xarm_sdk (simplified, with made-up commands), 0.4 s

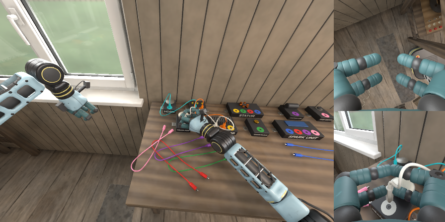R 585 -34 109, 76 64 -9, 64 -77 0, 0, tips 19 -2 108, 19 6 108, -19 11 106, -19 -11 106. L 488 377 146, 16 -6 -99, -34 -94 0, 21, tips 19 19 109, 19 -19 109, -19 -19 109, -19 19 109. Base. Camera 137 9 528, 73 6 -68, 8 -100 0
right.set_servo_cartesian([584.8, -34.3, 109.0, -179.7, -84.6, 39.8])
right.set_gripper_position(0)
right.move_thumb(18.6, -2.5, 108.1)
right.move_index(18.6, 6.2, 108.1)
right.move_middle(-18.6, 11.4, 106.3)
right.move_ring(-18.6, -10.6, 106.3)
left.set_servo_cartesian([488.0, 377.2, 145.9, 179.9, -9.9, -19.7])
left.set_gripper_position(164)
left.move_thumb(18.6, 18.6, 108.7)
left.move_index(18.6, -19.1, 108.6)
left.move_middle(-18.6, -19.1, 109.1)
left.move_ring(-18.6, 18.7, 109.3)
base.move(0.0, 0.0, 0.0)

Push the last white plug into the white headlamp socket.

right.set_servo_cartesian([586.8, -27.8, 101.9, -180.3, -84.7, 40.2])
right.move_thumb(18.6, 13.5, 92.0)
right.move_index(18.6, -16.6, 82.4)
right.move_middle(-18.6, -8.8, 85.5)
right.move_ring(-18.6, 9.2, 86.4)
left.set_servo_cartesian([488.0, 376.9, 145.9, 179.9, -9.9, -19.7])
left.set_gripper_position(163)
left.move_thumb(18.6, 18.8, 108.7)
left.move_index(18.6, -18.9, 108.4)
left.move_middle(-18.6, -19.4, 108.4)
left.move_ring(-18.6, 18.6, 108.9)
base.move(0.0, -0.3, 0.0)
